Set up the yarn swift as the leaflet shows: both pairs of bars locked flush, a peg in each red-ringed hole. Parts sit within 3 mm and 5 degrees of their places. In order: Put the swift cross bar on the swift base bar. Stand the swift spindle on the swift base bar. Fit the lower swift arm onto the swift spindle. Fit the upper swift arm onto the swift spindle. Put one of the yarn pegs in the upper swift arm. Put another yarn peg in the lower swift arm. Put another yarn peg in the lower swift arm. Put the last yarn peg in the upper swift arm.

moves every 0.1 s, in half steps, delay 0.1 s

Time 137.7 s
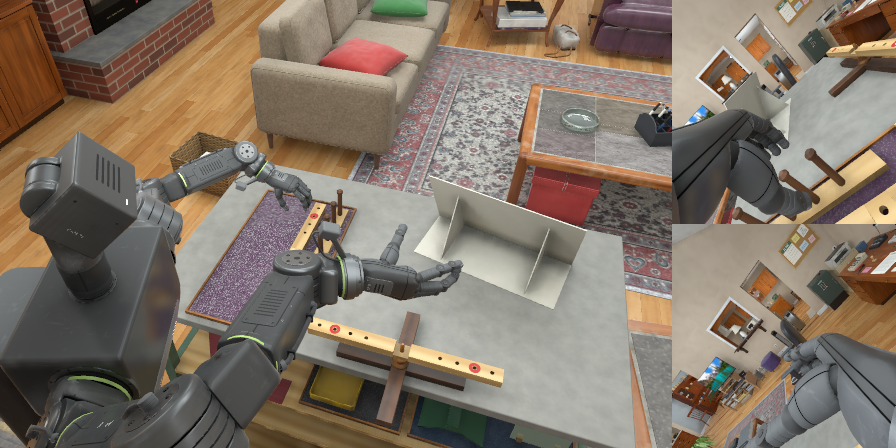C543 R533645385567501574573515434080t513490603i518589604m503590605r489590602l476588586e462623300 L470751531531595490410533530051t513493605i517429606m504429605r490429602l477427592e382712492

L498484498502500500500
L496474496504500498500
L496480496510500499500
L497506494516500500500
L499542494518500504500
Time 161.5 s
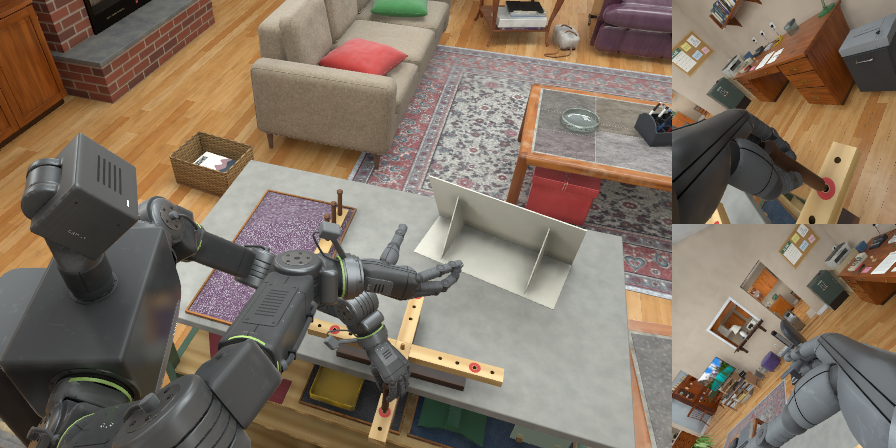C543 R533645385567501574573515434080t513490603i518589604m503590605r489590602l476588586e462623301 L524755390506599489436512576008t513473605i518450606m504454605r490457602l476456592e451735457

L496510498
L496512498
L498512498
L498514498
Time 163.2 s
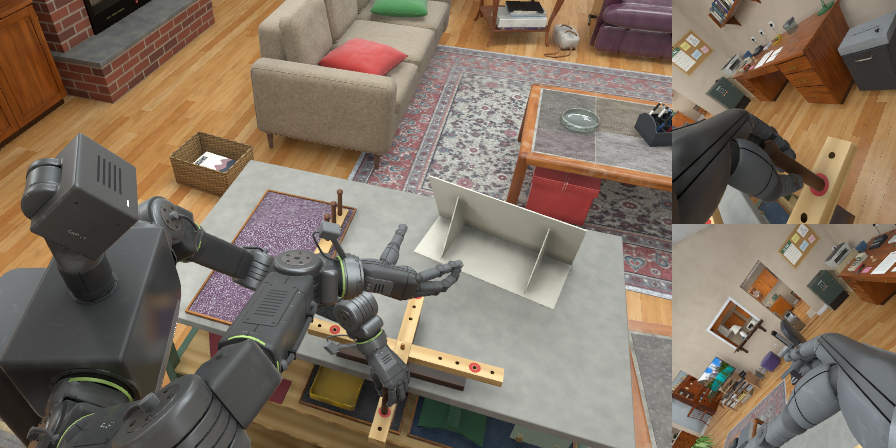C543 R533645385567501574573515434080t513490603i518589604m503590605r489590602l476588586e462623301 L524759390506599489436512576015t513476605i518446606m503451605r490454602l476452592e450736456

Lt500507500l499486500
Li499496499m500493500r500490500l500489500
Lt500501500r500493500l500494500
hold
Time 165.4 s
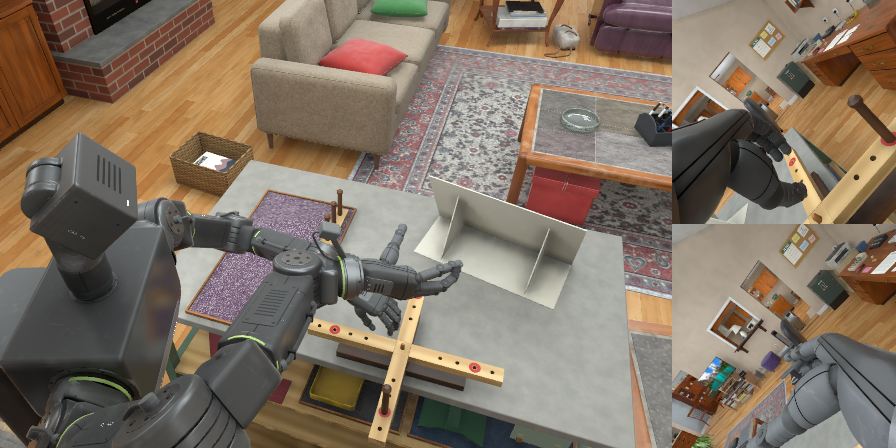C543 R533645385567501574573515434080t513490603i518589604m503590605r489590602l476588586e462623300 L521741425537592491417537542033t513484605i517438605m503438605r490437602l477436592e428729483

L480516627499456492500
L480514627499454494500
L478516628498454496500
L476516628498454498500
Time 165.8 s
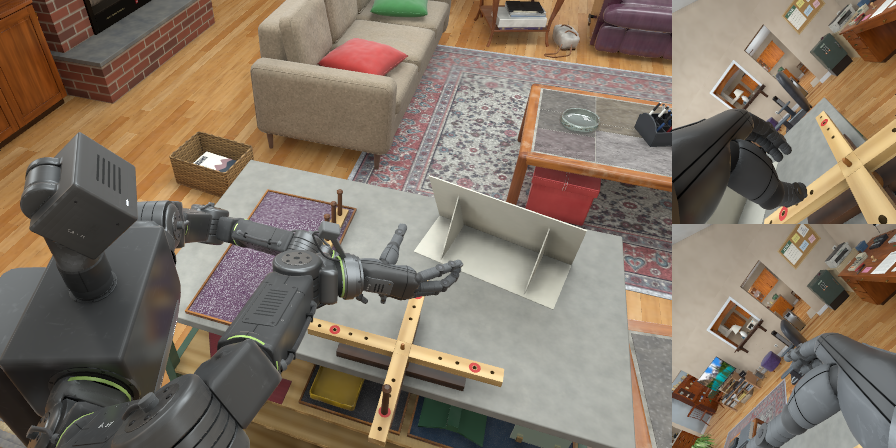C543 R532645385567501574573515434080t513490603i518589604m503590605r489590602l476588586e462623300 L518743447542591500411542518033t513484605i517438605m503438605r490437602l477436592e414727488

L473516630498454500500
L471516630498454500500
L469516629498452500500
L468516627498452500500
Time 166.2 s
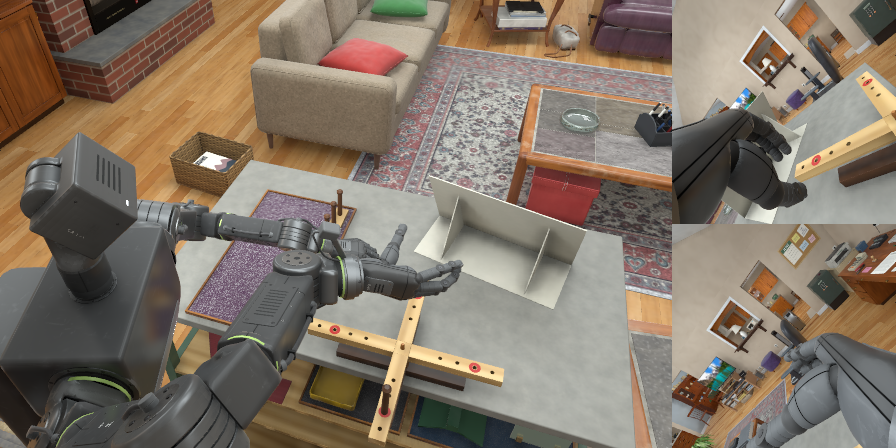C543 R533645385567501574573515434080t513490603i518589604m503590605r489590602l476588586e462623300 L515745467542591507409542497033t513484605i517438605m503438605r490437602l477436592e406726488

L466514627498452502500
L463516629498454504500
L461516628495454506500
L460516626493454505500
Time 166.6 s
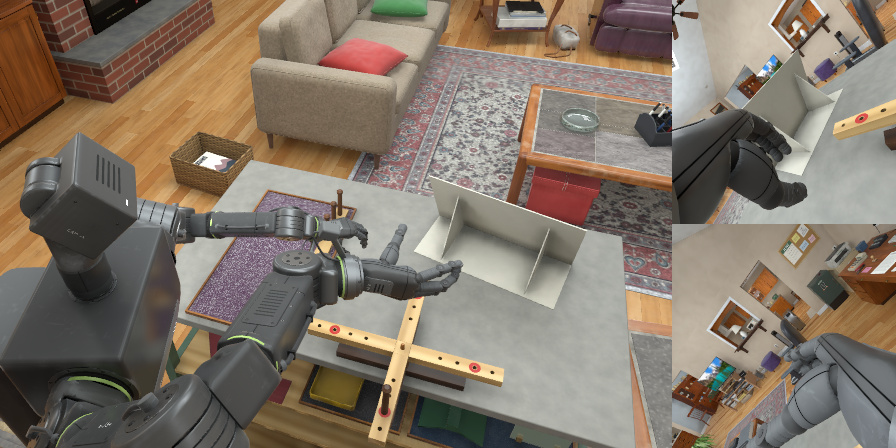C543 R533645385567501574573515434080t513490603i518589604m503590605r489590602l476588586e462623300 L509747489538591516413541472033t513484605i517438605m503438605r490437602l477436592e398727486

L458514624493454507500
L456514620491454509500e503496506
L457514618490454513500e513490513
L457512614488456515500e520484518
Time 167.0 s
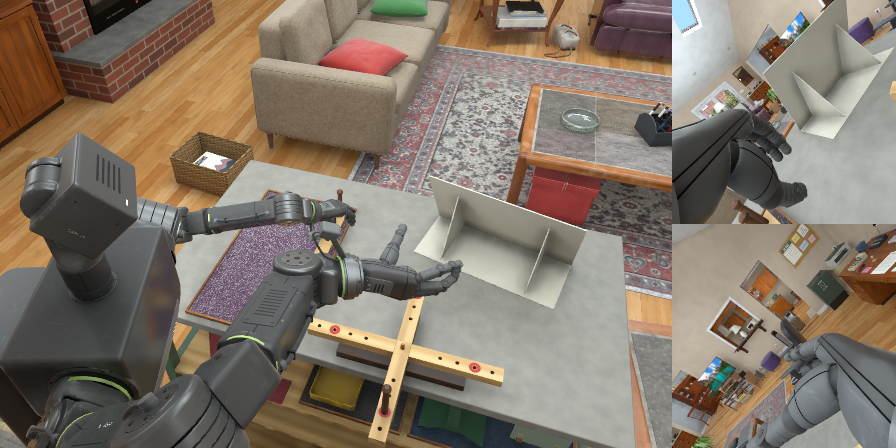C543 R532645385567501574573515434080t513490603i518589604m503590605r489590602l476588586e462623300 L501750513528594520424534445033t513484605i517438605m503438605r490437602l477436592e395727486

L457512610486458517500e526482521
L458514604484460516500e530478523
L461522594482464516500
L465530581482468516500
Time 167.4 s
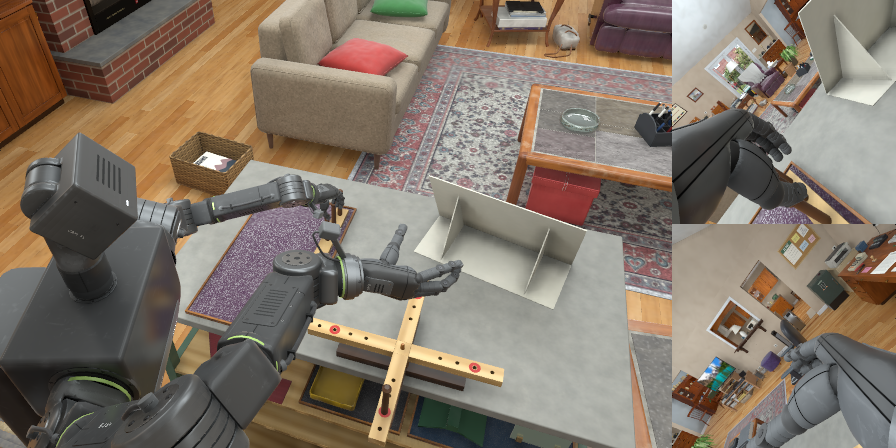C543 R533645385567501574573515434080t513490603i518589604m503590605r489590602l476588586e462623300 L495752530516597517435523428033t513484605i517438605m503438605r490437602l477436592e398725489

L474538553487478513500
L483538528
L491528509
hold
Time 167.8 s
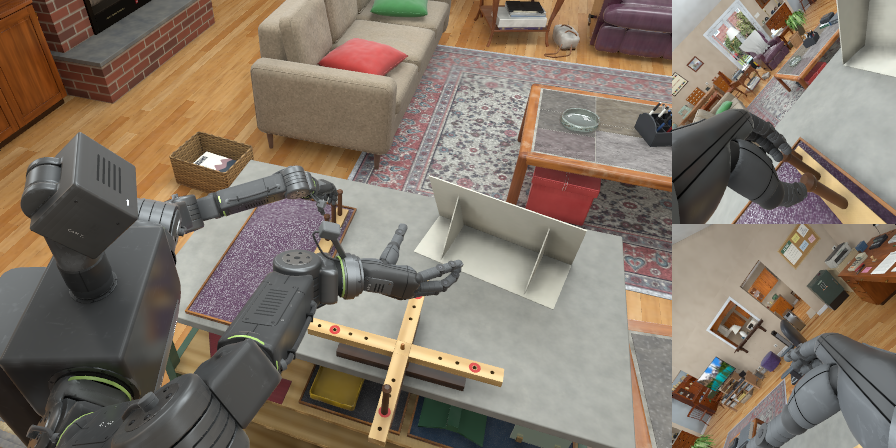C543 R533645386567501574573515434080t513490603i518589604m503590605r489590602l476588586e462623300 L492758539508599511443514419033t513484605i517438605m503438605r490437602l477436592e401723491

hold
hold
hold
L496526496
L494550495500498500500t500496500i500502500m500503500r500502500l500502500
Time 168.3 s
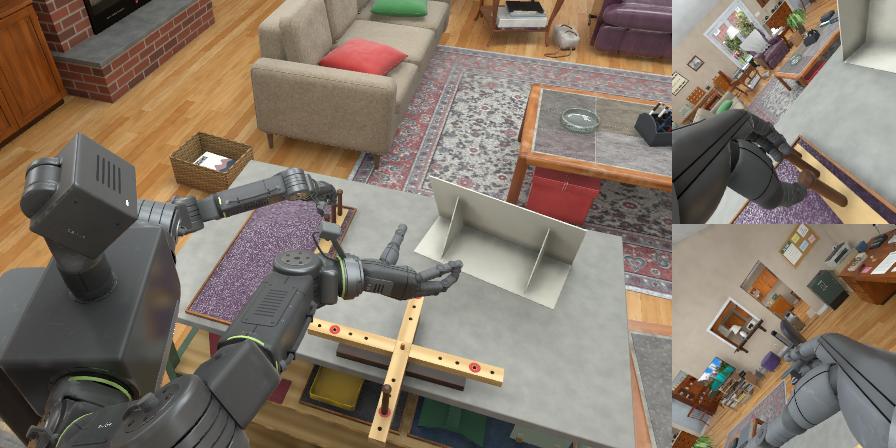C543 R533645385567501574573515434080t513490603i518589604m503590605r489590602l476588586e462623300 L491759539508599511443514419033t513484605i517438605m503438605r490437602l477436592e401724490

L494572495t500494500i500504500m500505500r500504500l500504500
L494576495i500504500m500505500r500504500l500504500
L496564496t500497499i500501500m500501500r500504500l500503500
L496548496t500496499i500501500m500501500
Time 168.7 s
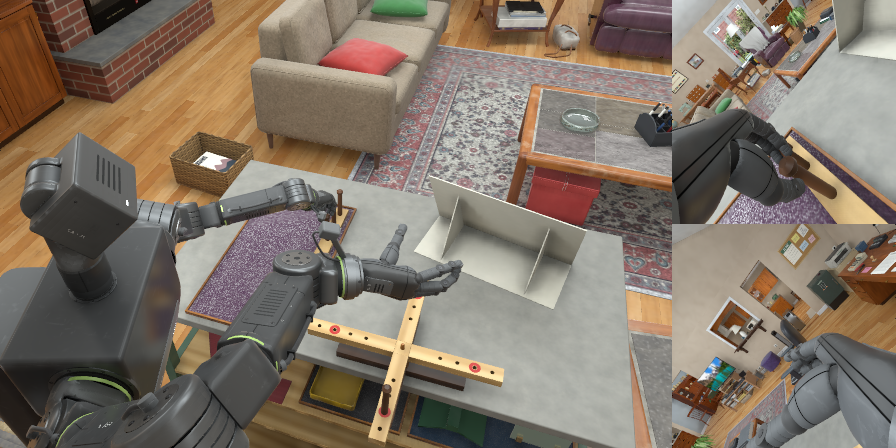C543 R533645385567501574573515434080t513490603i518589604m503590605r489590602l476588586e462623300 L491770539508599511444513419023t513478605i517442605m503443605r490441602l476440592e402728486

Lt500499500
Lt500498500i500501500
L496502498t500498500i500501500m500501500
Lt500499500i500502500m500503500r500502501l500503500
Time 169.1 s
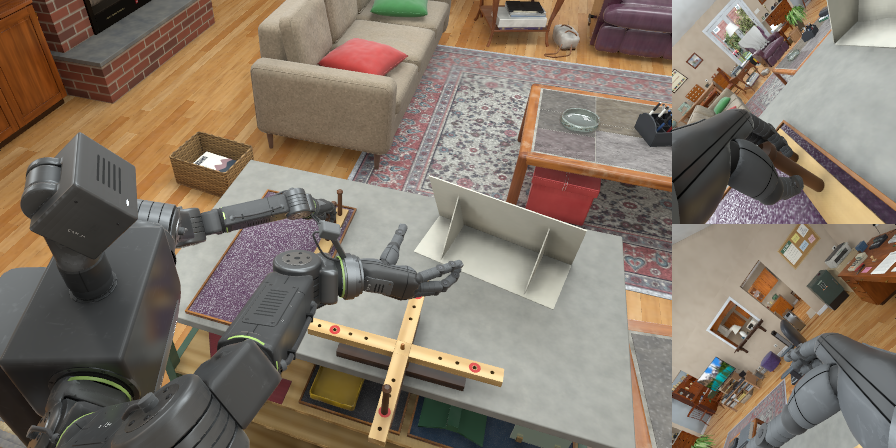C543 R533645385567501574573515434080t513490603i518589604m503590605r489590602l476588586e462623300 L491775538508599511444514419021t513476604i517442605m503443605r490443602l476441592e403729486

Lt500497500i500504500m500505500r500504501l500505500
Lt500497500i500504500m500505500r500505500l501506500
Lt500497500i500504500m500505500r500506500l501506500
Lt500497500i500504500m500505500r500506500l500506500
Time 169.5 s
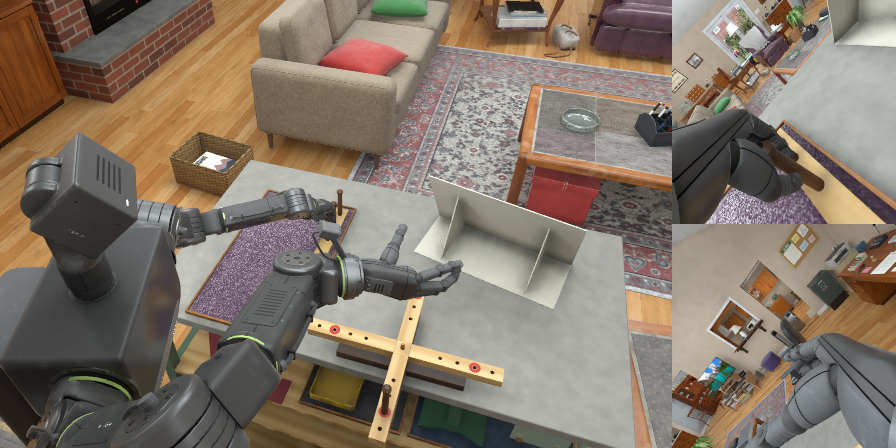C543 R533645385567501574573515434080t513490603i518589604m503590605r489590602l476588586e462623300 L491775539508599511444514419013t513473604i517446605m503448605r490447602l477447592e403729485

Lt500497500i500505500m500505500r500505500l500506500
Lt500501500i501500500m500505500r500506500l500506500
Lt500499500i500501500m500501500l500503500
Lt500495498i500503499m500500499
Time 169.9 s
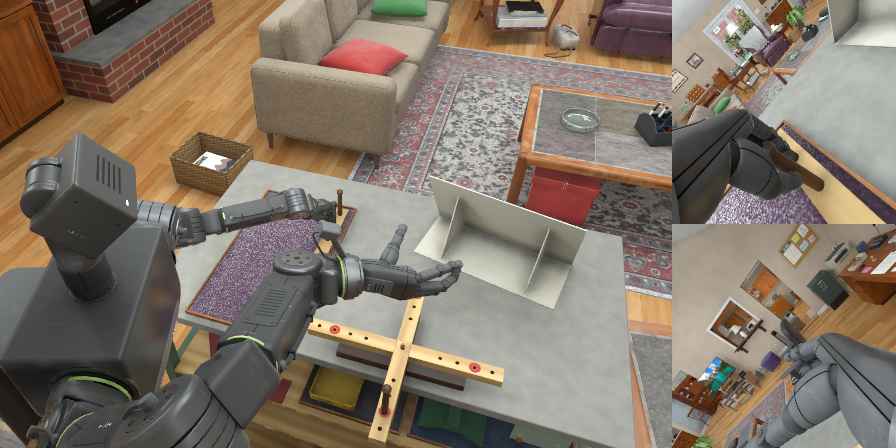C543 R533645385567501574573515434080t513490603i518589604m503590605r489590602l476588586e462623300 L491775539508599511444514419010t513473605i517449606m503453606r489454603l477453592e403729485

hold
Lt500495499m500501499l500501500
hold
hold
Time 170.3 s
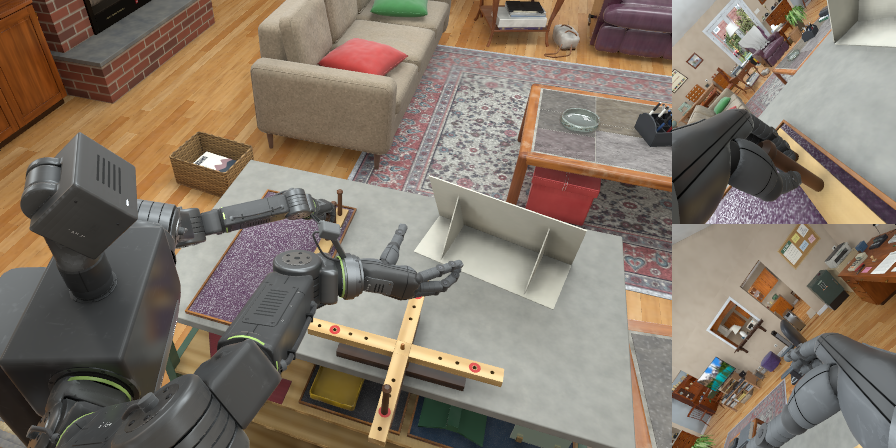C543 R533645385567501574573515434080t513490603i518589604m503590605r489590602l476588586e462623300 L491775539508599511444514419009t513472604i518449606m503452605r490456603l477455592e403729485

hold
L498482498
L500462496502500500500
L505436489504502496500
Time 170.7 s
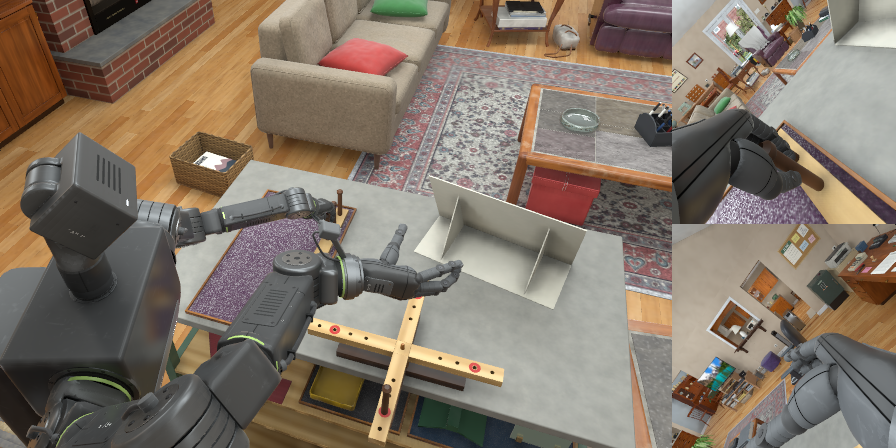C543 R533645385567501574573515434080t513490603i518589604m503590605r489590602l476588586e462623300 L491773539508599511444514419009t513472605i518449606m503452605r490456603l477456592e402729486

L517420476509506495500e500480518
L536424450513514487500
L556436428518520484500
L573454410520524480500
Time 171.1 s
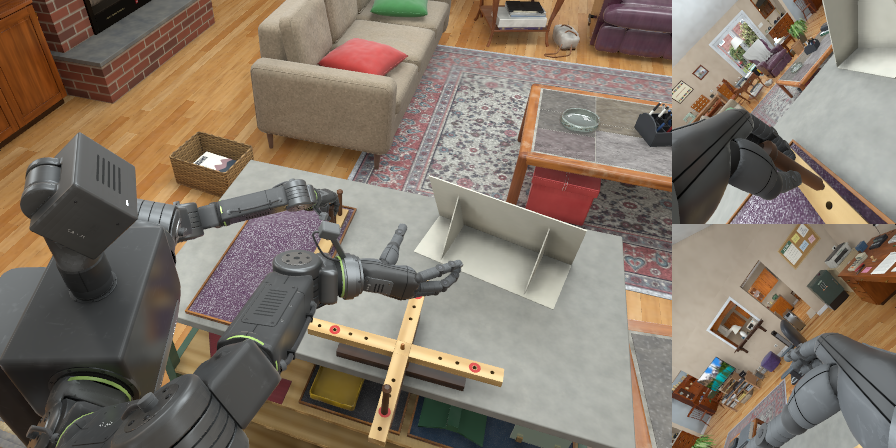C543 R532645385567501574573515434080t513490603i518589604m503590605r489590602l476588586e462623300 L495761534513598516441521422009t513472605i518449606m503452605r490456603l477456592e401727488

L580462400518526482500
L582468397516528484500
L580472396512528485500
L580474396510528487500
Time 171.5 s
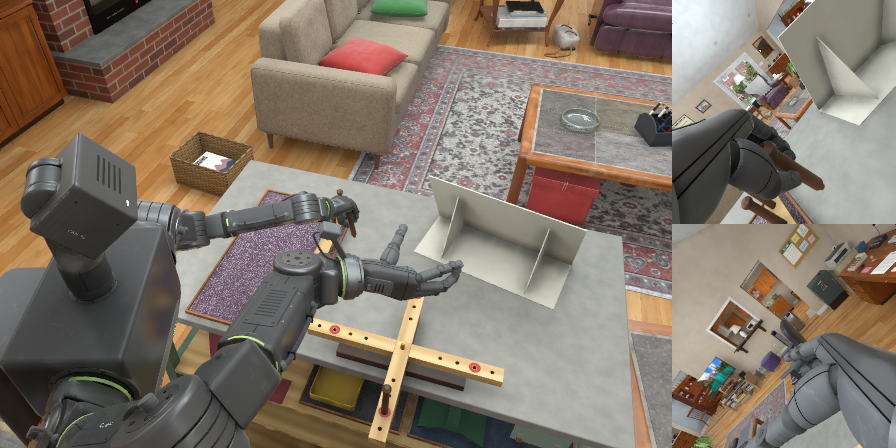C543 R533645385567501574573515434080t513490603i518589604m503590605r489590602l476588586e462623300 L512754516527593524431536437009t513472605i518449606m503452605r490456603l477456592e408731484

L578476394505528491500
L578476394503528492500e566504489
L579478392501528494500
L579482392500528496500
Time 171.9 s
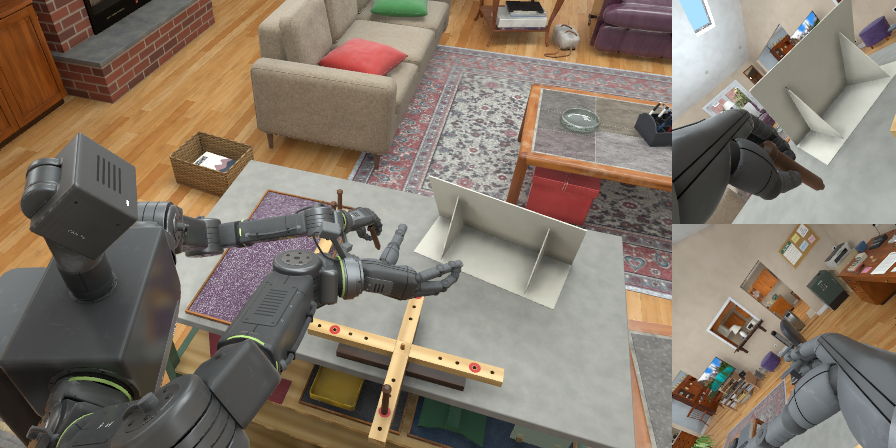C543 R533645385567501574573515434080t513490603i518589604m503590605r489590602l476588586e462623300 L524750500534591523425541448009t513472605i518449606m503452605r490456603l477456592e415733481

L577484390500528498500
L575484390500528500500
L573488389500528500500
L573488389500528500500
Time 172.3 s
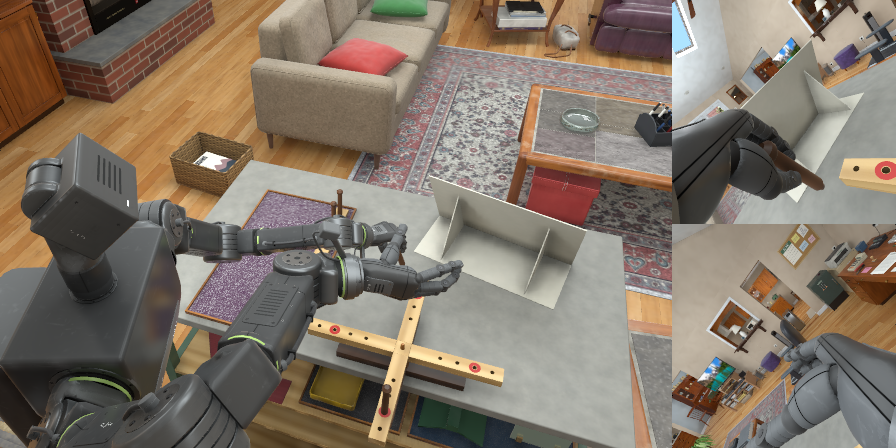C543 R533645385567501574573515434080t513490603i518589604m503590605r489590602l476588586e462623300 L538747481538591517418542461009t513472605i518449606m503452605r490456603l477456592e427735477

L571492387498528500500
L571494385498528502500
L570496383498528504500
L570496383497528506500
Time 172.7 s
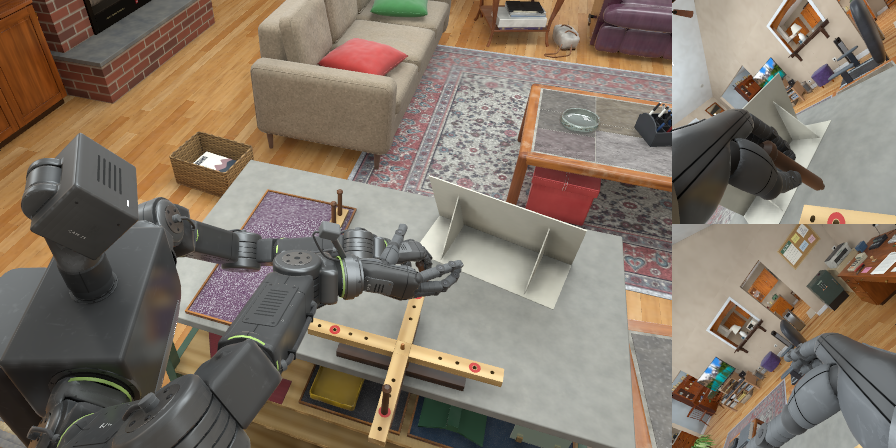C543 R533645385567501574573515434080t513490603i518589604m503590605r489590602l476588586e462623301 L553745460540591510412541476009t513472605i518449606m503452605r490456603l477456592e443734468

L568498381497528510500
L566500381496528514500
L564502378498528518500
L564504378498528522500
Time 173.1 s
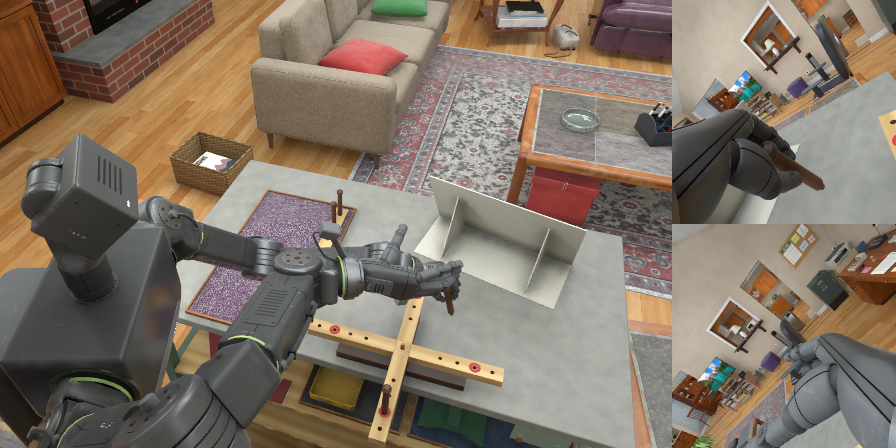C543 R533645385567501574573515434080t513490603i518589604m503590605r489590602l476588586e462623301 L565745440534594503406534491009t513472605i518449606m503452605r490456603l477456592e457730458

L562508380497528526500
L554518391499526528500
L545528404499522528500
L527536435500514520500
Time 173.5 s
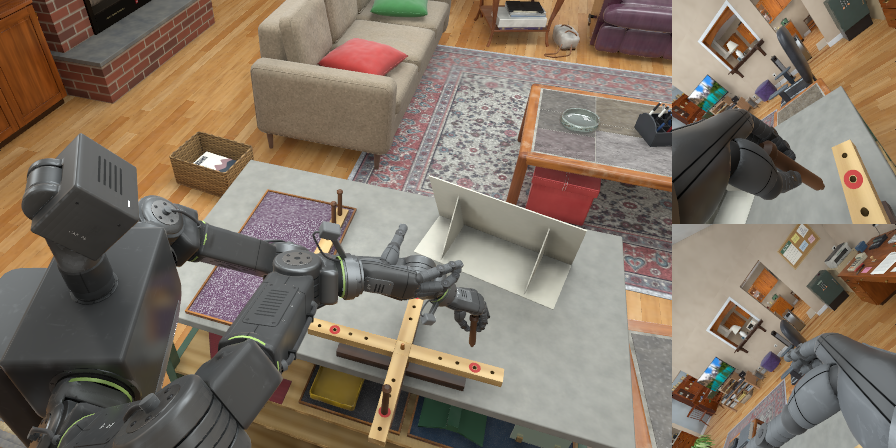C543 R533645385567501574573515434080t513490603i518589604m503590605r489590602l476588586e462623301 L575748421518598498402518505009t513472605i518449606m503452605r490456603l477456592e472719444

L512538463
L500528486500502504500
hold
hold
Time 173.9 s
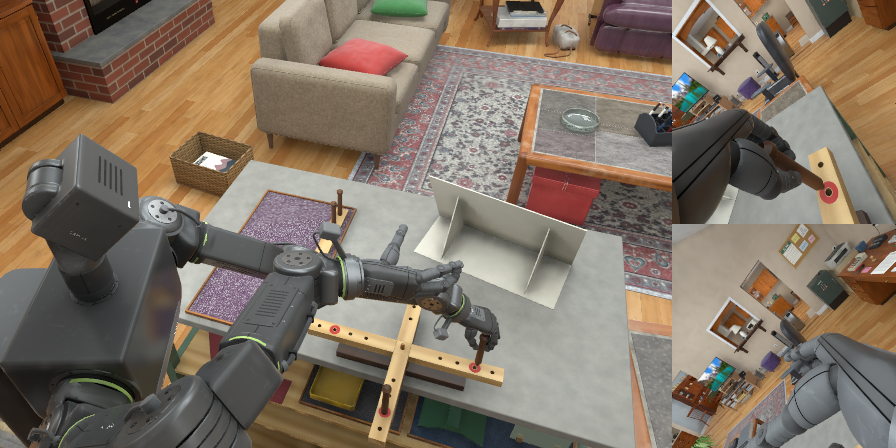C543 R533645385567501574573515434080t513490603i518589604m503590605r489590602l476588586e462623301 L577753416513599497401514508009t513472605i518449606m503452605r490456603l477456592e475716439

hold
hold
hold
hold
L494500499
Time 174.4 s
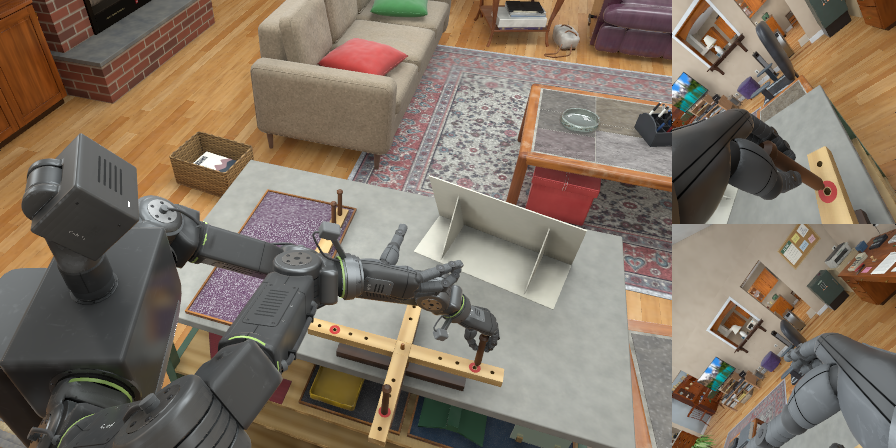C543 R533645385567501574573515434080t513490603i518589604m503590605r489590602l476588586e462623301 L577753416513599497401513508009t513472605i518449606m503452605r490456603l477456592e475716438

L492500499
hold
hold
Lt502495499i500504499m500501500
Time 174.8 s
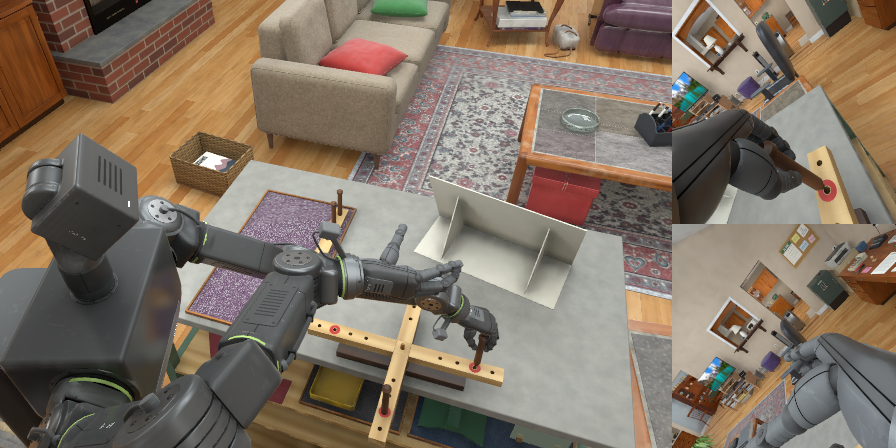C543 R533645385567501574573515434080t513490603i518589604m503590605r489590602l476588586e462623301 L577753416513599497401513508009t513472605i518449606m503452605r490456603l477456592e475716439

hold
hold
L496504498500500504500
L496508498499500506500
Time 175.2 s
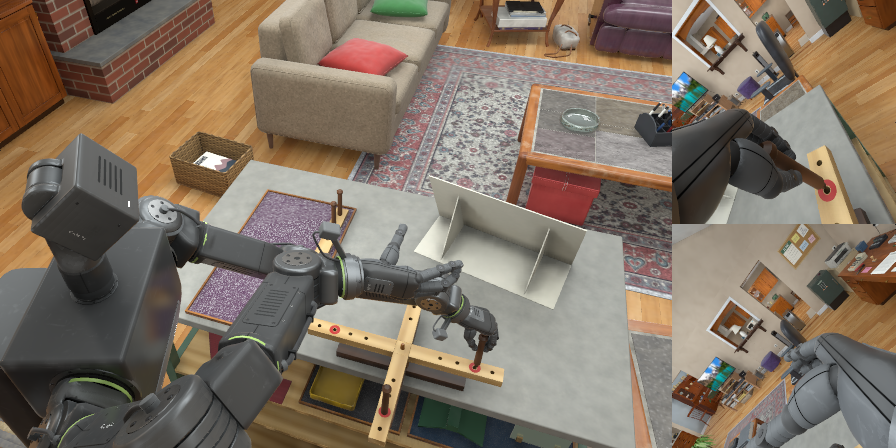C543 R533645385567501574573515434080t513490603i518589604m503590605r489590602l476588586e462623301 L577753416513599497401513508008t514471605i518449606m503453605r490456603l477456592e475716439

L496510498501500506500
L496510498
L496508498
L496508498t500496499
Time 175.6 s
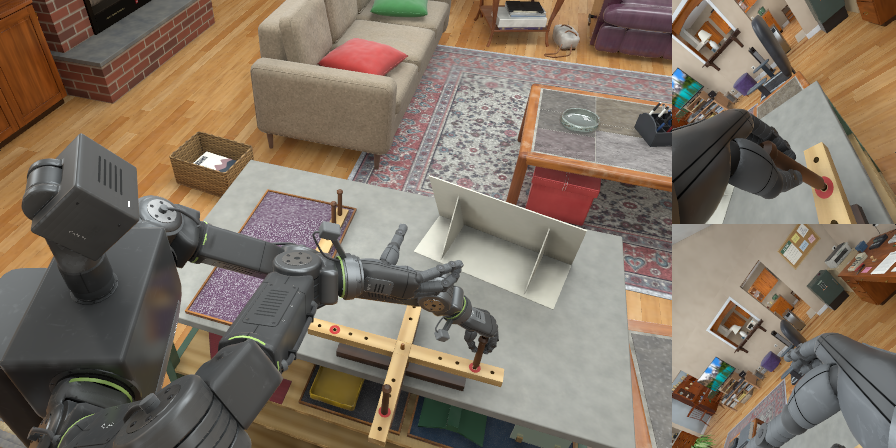C543 R533645385567501574573515434080t513490603i518589604m503590605r489590602l476588586e462623301 L577755416510599497401510508008t514471605i518449606m503453605r490456603l477456592e476714437

L494508497
L494510497
L494512497
L494512497
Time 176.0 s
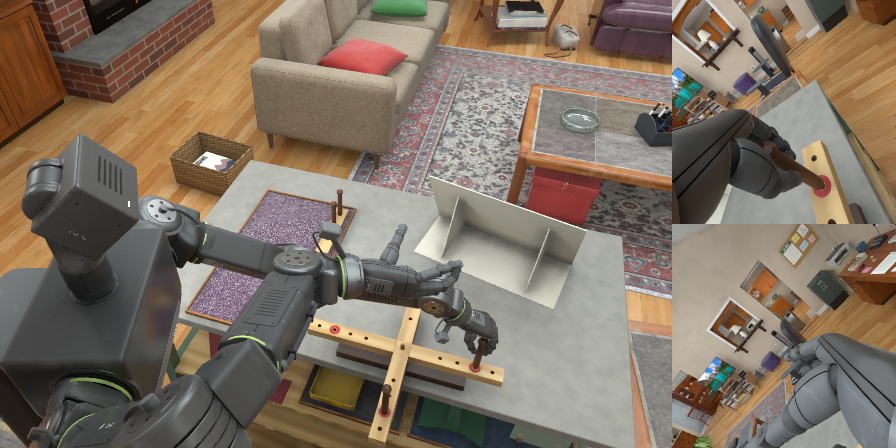C543 R533645385567501574573515434080t513490603i518589604m503590605r489590602l476588586e462623301 L577757416510599497401510508008t513472605i518449606m503453605r490456603l477456592e476714437

L494512497
L494510499
L494506499
hold
